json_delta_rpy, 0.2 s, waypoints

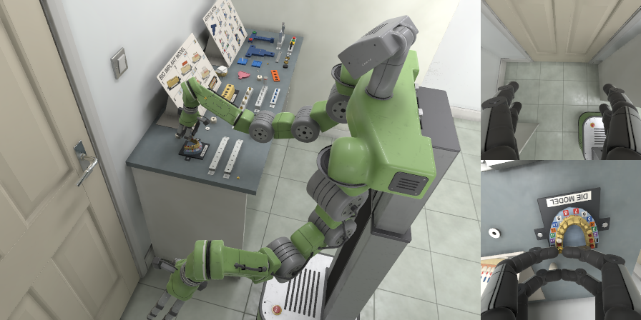R 674 -254 52, 15 -2 -99, 13 99 0, 4, tips 18 -10 131, 18 10 131, -18 6 129, -18 -6 129. L 443 459 181, 46 0 -89, 0 -100 0, 126, tips 18 74 147, 18 -74 147, -18 -74 147, -18 74 147. Base. Camera 191 809 1085, 16 -68 -71, -97 -26 3

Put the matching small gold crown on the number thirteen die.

{"right": {"position": {"x": 0.2, "y": -1.7, "z": -4.9}, "rotation": {"roll": 0.0, "pitch": 0.0, "yaw": 0.1}, "grip": 0.00, "thumb": {"thumb_x": 0.0, "thumb_y": 5.1, "thumb_z": -2.9}, "index": {"index_x": 0.0, "index_y": -8.6, "index_z": -5.1}, "middle": {"middle_x": 0.0, "middle_y": -6.6, "middle_z": -3.6}, "ring": {"ring_x": 0.0, "ring_y": 6.5, "ring_z": -3.5}}, "left": {"position": {"x": 0.4, "y": 0.3, "z": -0.3}}}
